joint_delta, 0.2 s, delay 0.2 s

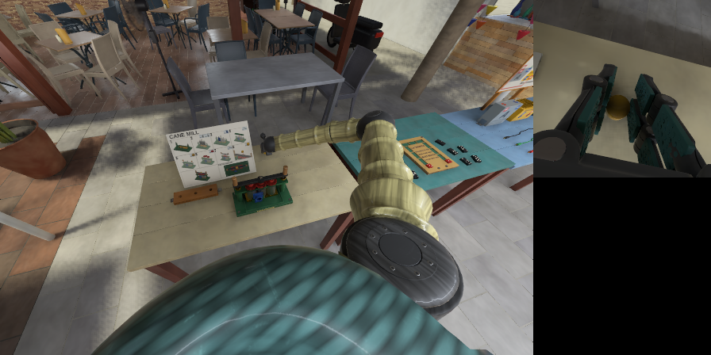R joints 75 59 72 87 30 42 87, 871 -521 36, 64 -24 -73, -35 -94 0, 24. Torso joints 801. Base. Head -33 51. Camera 115 -43 844, 53 -34 -78, -54 -84 0

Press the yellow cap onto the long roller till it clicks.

R531551506618499560491476 T498 B500500500
